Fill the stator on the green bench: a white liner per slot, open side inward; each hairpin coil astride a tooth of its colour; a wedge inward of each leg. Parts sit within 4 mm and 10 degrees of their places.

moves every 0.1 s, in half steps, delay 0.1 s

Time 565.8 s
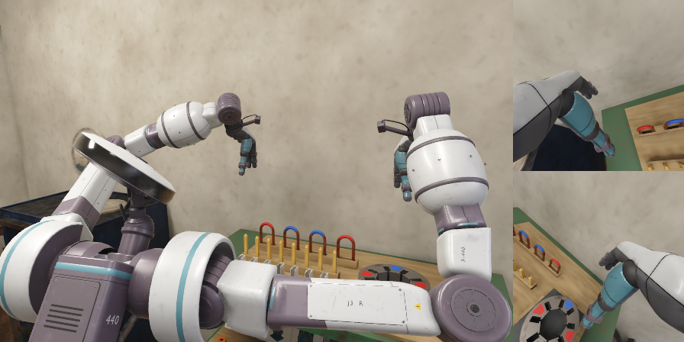C512 R602562485500600501526499597119t521486652i530630654m506630655e590594387 L489560567500600500473500404119t521514652i530370654m506370654e373544549

hold
R500498500 L500496500
R500490500e500490500 L501490498e501492498
R499480497e499480497 L499480497e499482497
R499468497e499470495 L499470497e500474496
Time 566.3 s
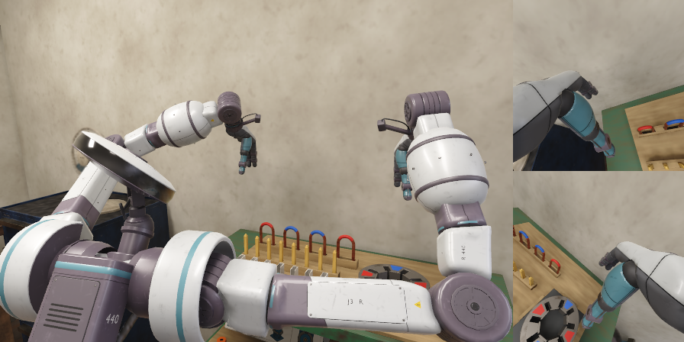C512 R602560485499600501526499597119t521486652i530630654m506630655e590592387 L489558567500600500473500404119t521514652i530370654m506370654e373542548

R498464499e499462495 L498462499e500466493
R498456499e498452492 L498456499e501462491
R501452498e496448491 L500450500e502460492
R501454498e498450492 L500452500e502460492
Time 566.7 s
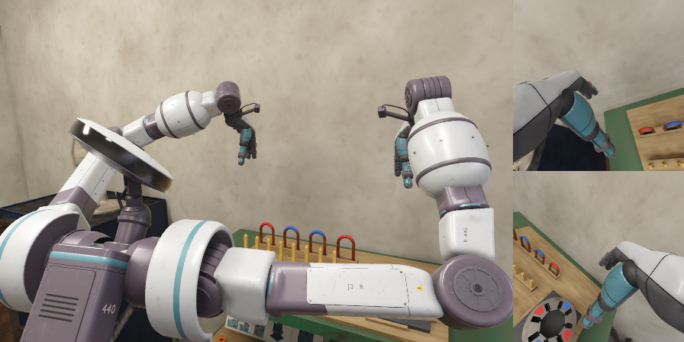C512 R602551485499600501526499597119t521486652i530630654m506630655e589581386 L489548567500600500473500404119t521514652i530370654m506370654e373534547

R500458500e498456492 L500458500e500460493
R499458502e498454492 L500460500e500460493
R500456500503500499500e498454492 L500458500503500499500e497456493
R500456500e498456492 L500456500e498458492
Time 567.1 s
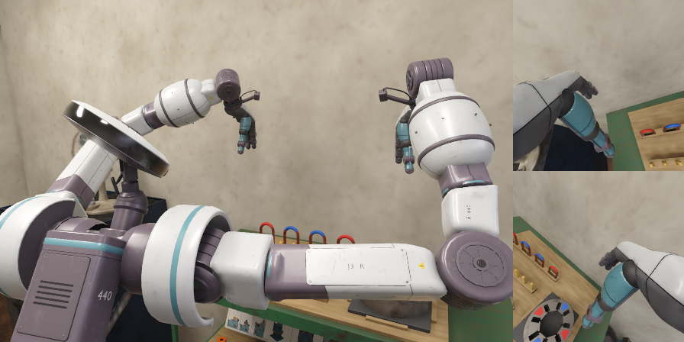C512 R602540485500600502526499597119t521486652i530630654m506630655e589570384 L489539567500600501473501404119t521514652i530370654m506370654e373524545

R500462500e497458493 L500460500e500462493
R501460498e497456493 L500462500e501464494
R500468500e499462495 L500466500e499466495
R500466500e499460495 L500466500e499464495
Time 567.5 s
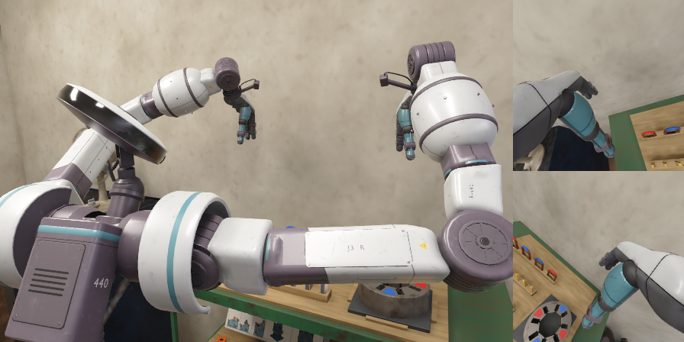C512 R602533485500600502526498597119t521486652i530630654m506630655e588561382 L489530567500600501473501404119t521514652i530370654m506370654e373516543

R500462500e499458495 L500462500e499460495
R500456500e497452493 L498454499e500456493
R498454499e498448492 L498454499e499454490
R499458497e496450491 L500458500e499458490
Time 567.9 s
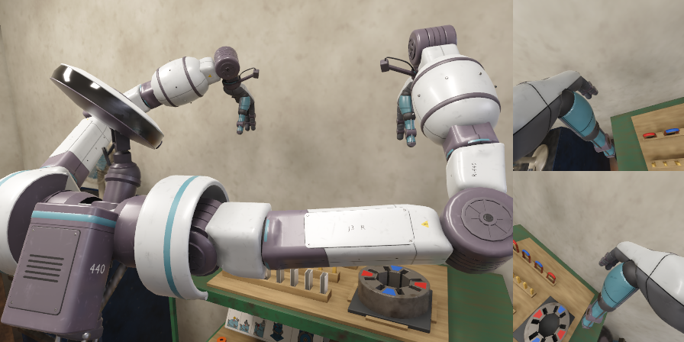C512 R602523485500600502526498597119t521486652i530630654m506630655e587550381 L489521567500600501473501404119t521514652i530370654m506370654e373507542

R501464498e498460492 L500464500e500462493
R500462500e498456492 L501462498e498460492
R500458500e497450489 L501456498e499456490
R498458499e497448486 L498458499e499456490
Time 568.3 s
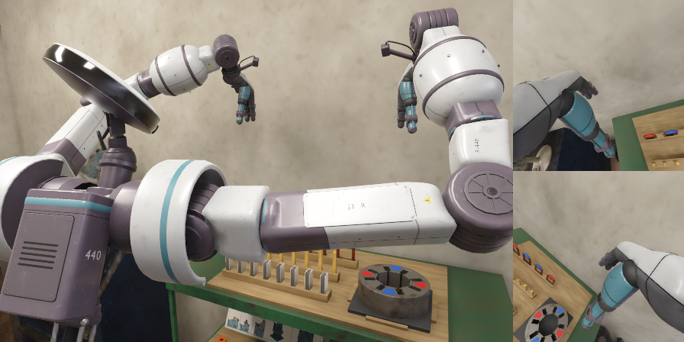C512 R602513484500600502526498597119t521486652i530630654m506630655e587540379 L489511566500600501473501404119t521514652i530370654m506370654e373498540

R498456499e495446485 L498456499e495452488
R499454497e494444483 L498456499e497450486
R501456498e492440482 L500456500e498450485
R502462501e492444482 L500460500e497456486
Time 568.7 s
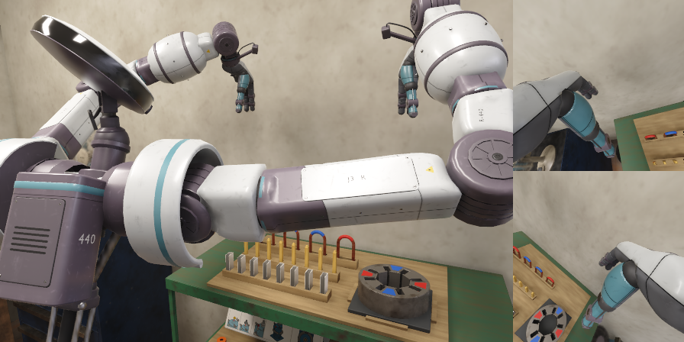C512 R602505484500600502526498597119t521486652i530630654m506630655e585527375 L489502566500600501473501404119t521514652i530370654m506370654e372487537

R501464503e493442480 L500464500e498458485
R499466502e491438476 L501468503e496456484
R499472502e492440474 L501474503e497460482
R501482503500500500500e492450479 L501486503e497470486
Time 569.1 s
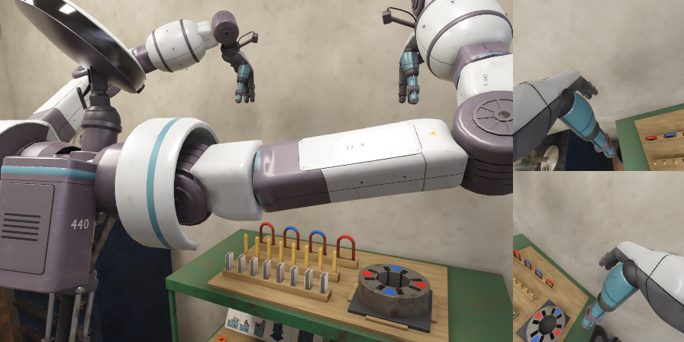C512 R602497484500600502526499597119t521486652i530630654m506630655e584513370 L489495567500600501473501404119t521514652i530370654m506370654e372478533

R502492504e494466487 L501494505498500499500e499484490
R503506507e499490497 L500510507
R503502507500500500500e500498500 L504502505500500500500
hold
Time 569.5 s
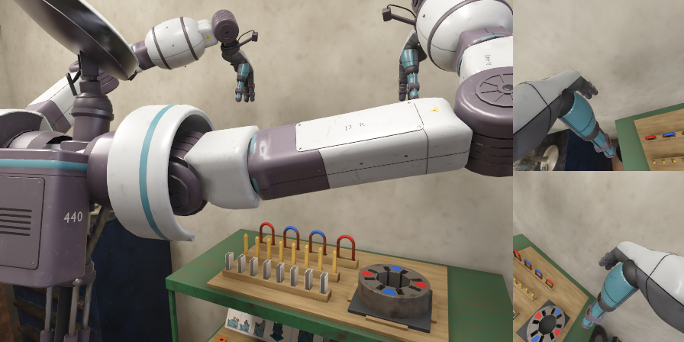C512 R602498486499600501526499597119t521486652i530630654m506630655e583508368 L489496568500600500473500404119t521514652i530370654m506370654e372476532

hold
hold
B499501500
B492504499
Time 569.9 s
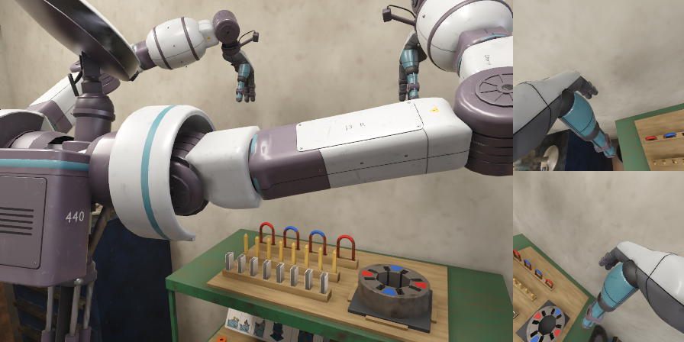C512 R602498485499600501526499597119t521486652i530630654m506630655e583508368 L489496567500600500473500404119t521514652i530370654m506370654e372476532

B480511497
B468518495
B457524494
B450528493
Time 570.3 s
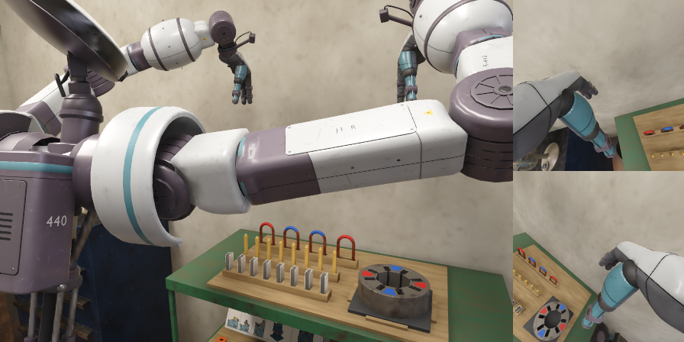C512 R594499474499600500527500596119t521486652i530630654m506630655e572508356 L483497558499600499472499404119t521514652i530370654m506370654e364476523

B448529493
B449528493
B454526494
B463521495
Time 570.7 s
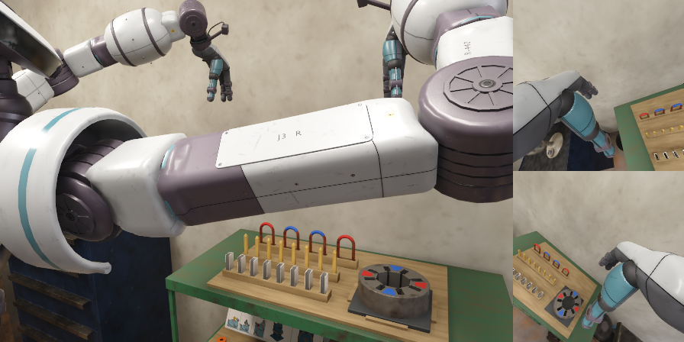C512 R576497450500600501529499596119t521486652i530630654m506630655e554508335 L466495536500600500470500405119t521514652i530370654m506370654e348476506

B475515496
B487507498
hold
hold
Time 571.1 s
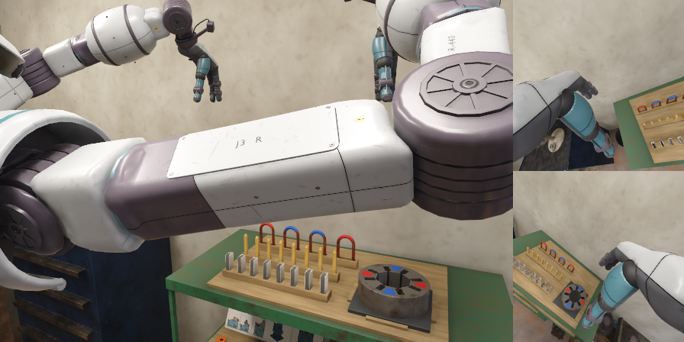C512 R570496443500600501530499595119t521486652i530630654m506630655e547509328 L461495529500600501469501405119t521514652i530370654m506370654e343476500

hold
hold
hold
hold
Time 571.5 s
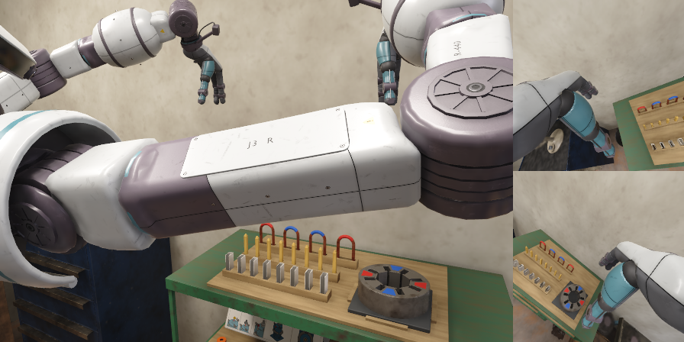C512 R572498445499600501530499595119t521486652i530630654m506630655e548508328 L463496531500600500469500405119t521514652i530370654m506370654e344476500

R496496495
hold
L504504505
L504502505
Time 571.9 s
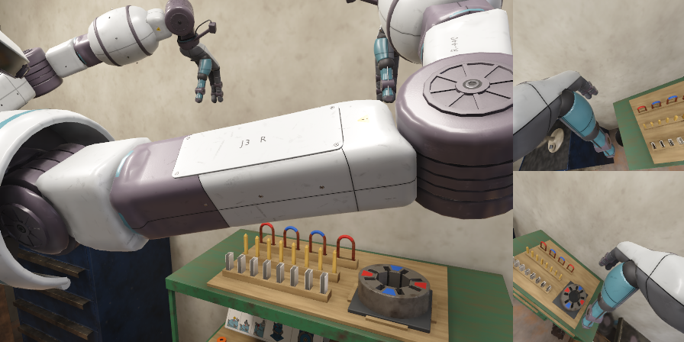C512 R571497444500600501530499595119t521486652i530630654m506630655e547508328 L462496531500600500469500405119t521514652i530370654m506370654e343476500

Ri499500500m500498500 L500498500
Ri497500500m500476498
Ri494500500m501446482
Ri493500499m502433454
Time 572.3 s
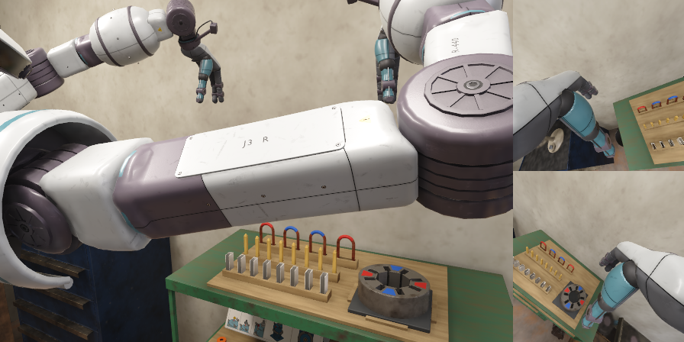C512 R571497444500600501530499595109t521486652i527630653m506603651e547508328 L462495531500600500469500405119t521514652i530370654m506370654e343476500

Rm502451448
Rm502479463
Rm501495485
Rm501498492
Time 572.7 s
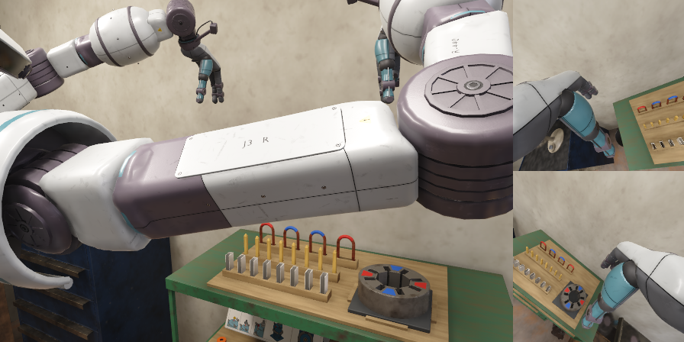C512 R572497444499600501530499595083t521486652i522626654m508555599e547508328 L462496531500600500469500405119t521514652i530370654m506370654e343476500

Ri499499500m500499494
R496512502500506500500t500503501i499496500 L492500502
R492530509500514500500t500507501i500493500 L479502511
R488554516500524500500t500510501i500493499 L463502522
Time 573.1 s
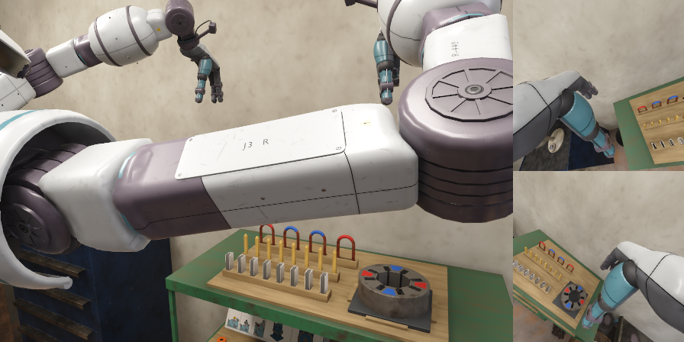C512 R570502445499600501537499593074t522491653i521617656m508554593e548511329 L459496532500600500469500405119t521514652i530370654m506370654e342477501

R482572522500534500500t500511501i500493499 L447500531
R475584527500540500500t500510500i500493499 L432500536
R472592528498544499500t500510500i500492500 L425498539
R472596528498546499500t500511500i500490500 L422498542
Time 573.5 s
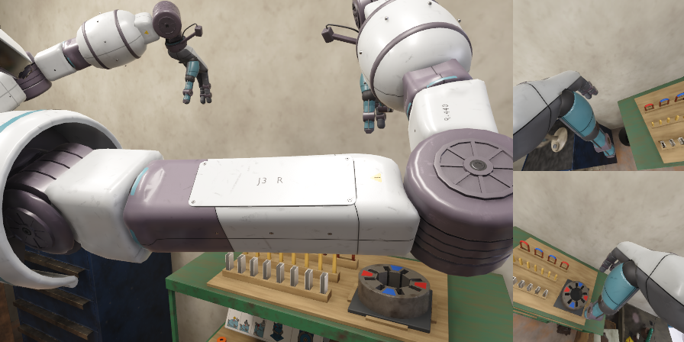C512 R566518450499600501560499580058t522503653i522609655m508554593e551529334 L447496539500600500469500405119t521514652i530370654m506370654e329479502

R475598527498548499500t500511500i500489500 L421498539
R476594525498544499500t500511500i500489500 L427500536
R477584523498540499500t500510500i500489500 L436500534
R481576521500536500500t500510500i501489500e488376474 L441500532
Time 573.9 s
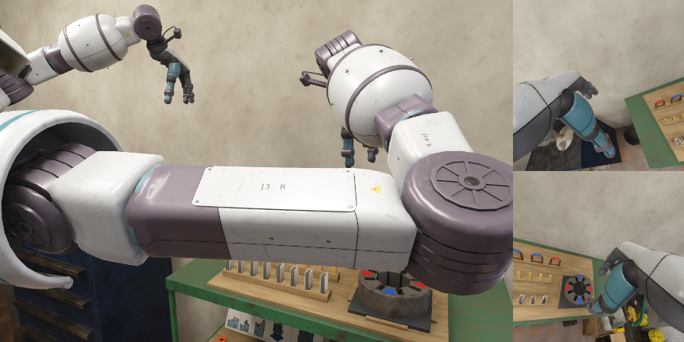C512 R561538456500600500583500556038t522516653i522596655m508554593e551524333 L431496547500600500469500405119t521514652i530370654m506370654e316483502

R483566518501534498500t500509500i501489500e485378494 L444500527
R482568519500530500500t500510500i501495500e488400516 L447502527
R483566520500530500500t500510500i501495500 L450504529
R482566522502532501500t500502499i500496499 L452498530
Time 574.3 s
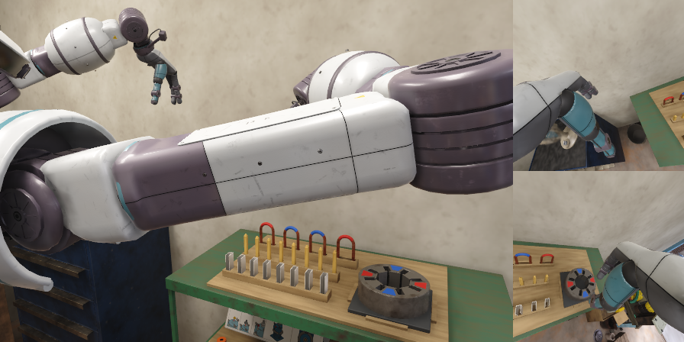C512 R557553460500600500594500534022t521527654i523587655m508554593e548501336 L419496553500600500469500405119t521514652i530370654m506370654e307485502

R482568522502532501500t501514497i502481496m500500497 L450500529
R481570521500532500500t500501500i500499500m500501500 L446500528
R478574522500536500500t500502500i500500501 L443498529
R477580523500538500500t499497501i498509502 L441498528
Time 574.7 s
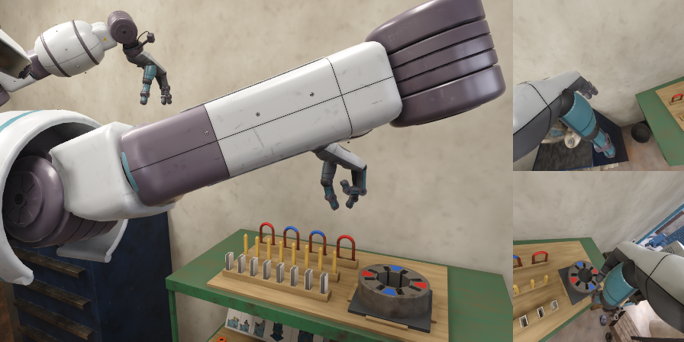C512 R553569464500600500600500509014t522533653i524580654m508555592e546488351 L408495559500600500469500405119t521514652i530370654m506370654e299488500

R477584526500540500500i499504501 L449502528
R479588527500542500500 L458502524
R479592527501544498500 L468500518
R477596526500546500500 L478500513
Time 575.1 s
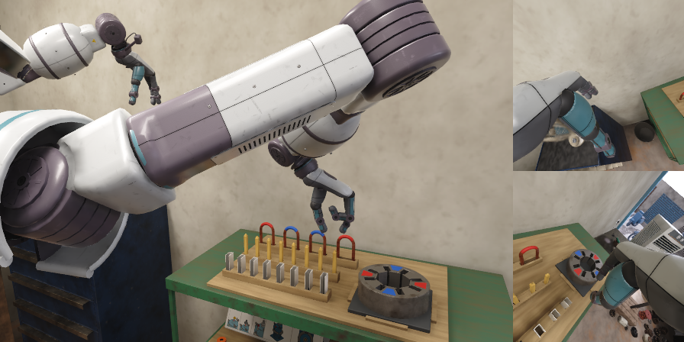C512 R547591471500600500596500473017t521532653i523583655m508555593e544483376 L398496565500600500469500405119t521514652i530370654m506370654e293490499

R476592525500544500500 L487500506
R478584524500538500500
R482570519500530500500
R488556512500522500500 L500500500
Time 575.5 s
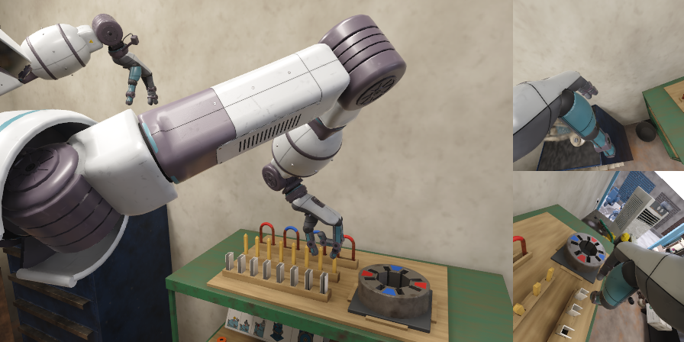C512 R543606475500600500587499450017t521532653i523583655m508555593e540487399 L396496565500600500469500405119t521514652i530370654m506370654e292490499

R494542506502514501500
R498528503
R498516499500502500500
hold
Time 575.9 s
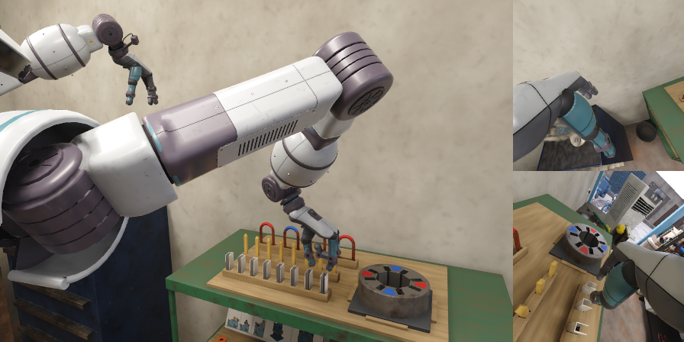C512 R542613476500600500583500444017t521532653i523583655m508555593e539491404 L396496565500600500469500405119t521514652i530370654m506370654e292490499

hold
hold
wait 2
R508518498502500501500t500504500i501496500
R515536498503500499500t500505500i501494500
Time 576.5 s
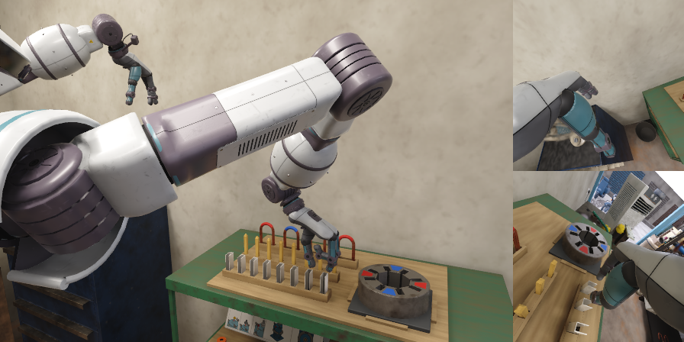C512 R542614476500600500583500444016t521532653i523583655m508555593e540491404 L396496565500600500469500405119t521514652i530370654m506370654e292490499

R514538497503500499500i501494500
R507524500t500504500i500494500
R502512501t500503500i500494500
R498504499t500503500i501494500
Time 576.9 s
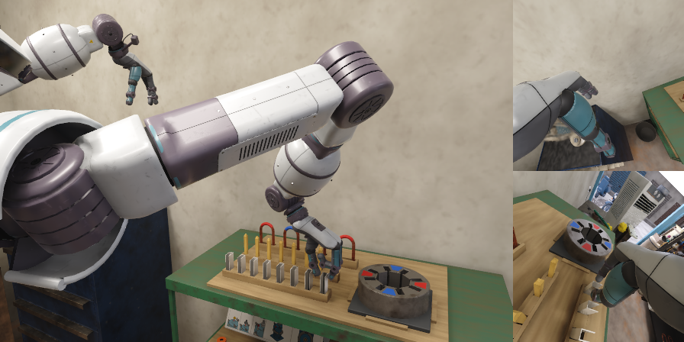C512 R545621476500600501583501444006t522538653i524575655m508555593e540494405 L397496565500600500469500405119t521514652i530370654m506370654e292490499

Rt500503500i501494500
Rt500504500i501494500
Rt500502500i500497499m500499499
R502496501t500505498i501494497m500499497
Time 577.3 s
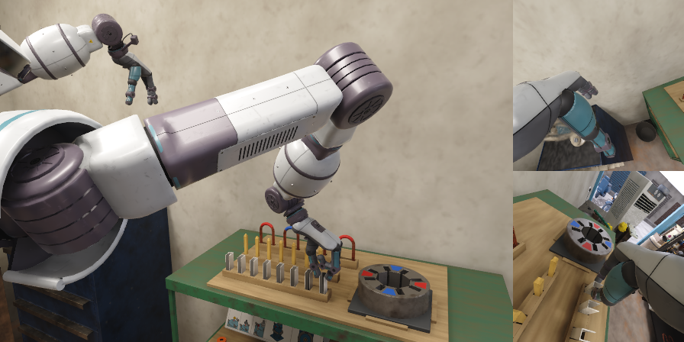C512 R545621476500600502583501444003t522539654i524571656m508555593e540494405 L396496565500600500469500405119t521514652i530370654m506370654e292490499

R500478500t501509497i502491496m500499496
R502454501m500500496
R520434502501498503500t501509498m500500496
R542426504502492504500m500500496
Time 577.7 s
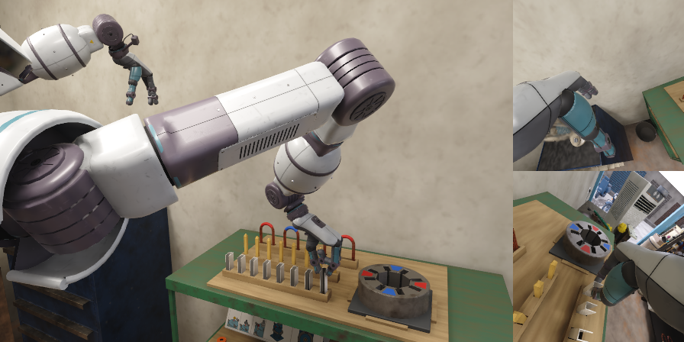C512 R545614476500600502583501444002t522540653i525570655m508554589e541490401 L396496566500600500469500405119t521514652i530370654m506370654e292490499

R575434507506484506500m500500496
R601450511508478510500
R617464511510474511500m500500496
R623472513511474509500
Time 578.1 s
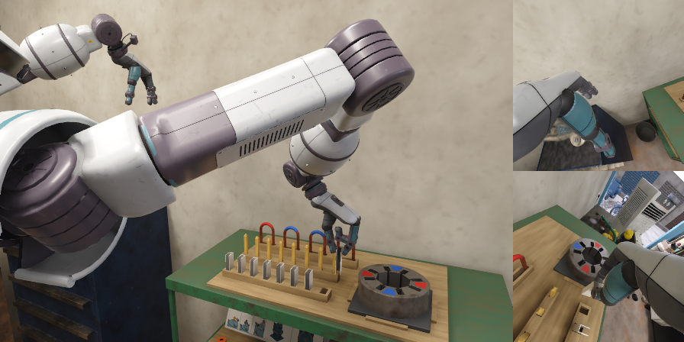C512 R562601478493600506589508456002t522540653i525571655m508554584e545490385 L396496565500600500469500405119t521514652i530370654m506370654e292490499

R625478514512474507500m500500496
R619484515512474507500
R600498513513478505500m500501498
R575512507510484503500
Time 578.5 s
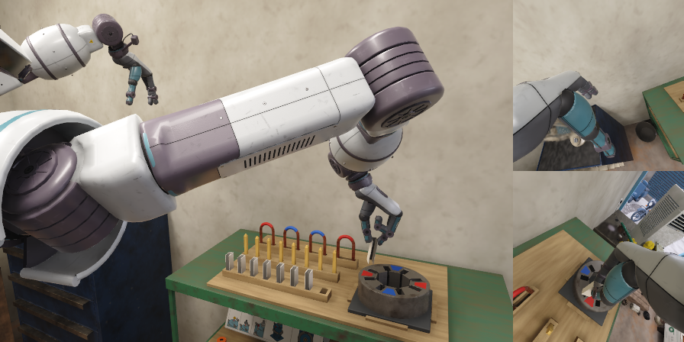C512 R588596481485598511595518475002t522540653i525571655m508554580e548496376 L396496565500600500469500405119t521514652i530370654m506370654e292490499

R542524504506490501500
R512526503
R499516502
R497506501
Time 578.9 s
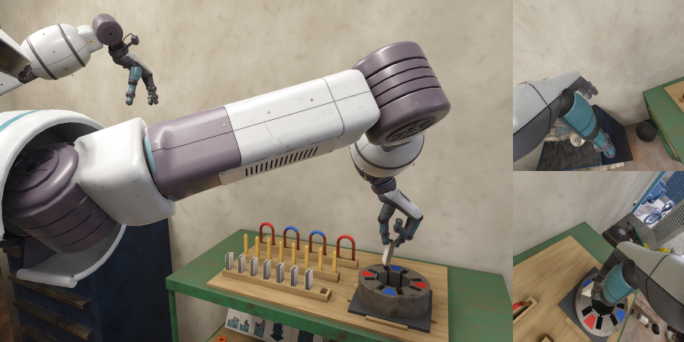C512 R595601482482597514596520481002t522540653i525571655m508555579e549499376 L397496565500600500469500405119t521514652i530370654m506370654e292490499

hold
hold
hold
Rt502509498m500501499
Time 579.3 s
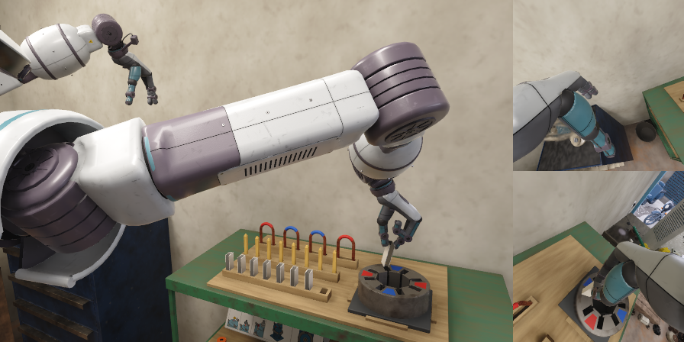C512 R595601482483597514596520481002t522540653i525571655m508555579e549499376 L396496565500600500469500405119t521514652i530370654m506370654e292490499

hold
R504502498501502503500 L500500500
R508506495500502504500
R509510496500502507500
